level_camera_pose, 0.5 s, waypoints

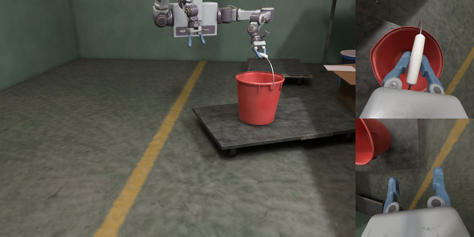R 100 286 1740, 15 99 -7, -92 12 -38, 72. L 476 363 1721, 19 74 -65, -96 0 -28, 13. Base. Camera 872, -1 39 92, 100 2 0
R525571685515599493408512462072 L619591680519574435404500472013 B500500500

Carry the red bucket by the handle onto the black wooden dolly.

L623593682510573433405487472032
